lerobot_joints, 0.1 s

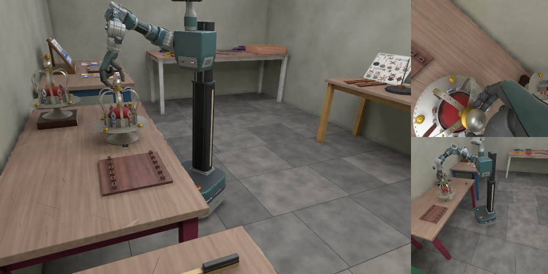R joints 119 21 -120 84 104 -76 89, 584 -37 1021, -32 21 -92, 78 -50 -38, 43, tips 15 18 124, 24 76 125, 6 76 126, -10 40 66, -22 39 59. Torso joints 660. Base. Camera 1420 993 1308, -77 -49 -40, -55 84 3
{"j1.pos": 118.9, "j2.pos": 21.2, "j3.pos": -119.6, "j4.pos": 84.0, "j5.pos": 104.1, "j6.pos": -75.8, "j7.pos": 88.9, "grip.pos": 45, "thumb_x.pos": 14.6, "thumb_y.pos": 18.0, "thumb_z.pos": 124.4, "index_x.pos": 23.7, "index_y.pos": 75.7, "index_z.pos": 125.0, "middle_x.pos": 6.1, "middle_y.pos": 76.2, "middle_z.pos": 125.7, "ring_x.pos": -9.8, "ring_y.pos": 40.2, "ring_z.pos": 65.7, "little_x.pos": -21.5, "little_y.pos": 38.9, "little_z.pos": 59.4, "t1.pos": 659.6, "forward.pos": 0.0, "left.pos": 0.0, "turn_left.pos": 0.0}

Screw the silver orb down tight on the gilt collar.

{"j1.pos": 118.9, "j2.pos": 21.1, "j3.pos": -119.6, "j4.pos": 83.9, "j5.pos": 104.2, "j6.pos": -75.9, "j7.pos": 88.9, "grip.pos": 41, "thumb_x.pos": 14.6, "thumb_y.pos": 21.0, "thumb_z.pos": 124.4, "index_x.pos": 23.6, "index_y.pos": 73.7, "index_z.pos": 125.0, "middle_x.pos": 6.1, "middle_y.pos": 72.7, "middle_z.pos": 124.7, "ring_x.pos": -9.8, "ring_y.pos": 40.2, "ring_z.pos": 65.8, "little_x.pos": -21.3, "little_y.pos": 38.9, "little_z.pos": 59.6, "t1.pos": 659.6, "forward.pos": 0.1, "left.pos": 0.0, "turn_left.pos": 0.0}
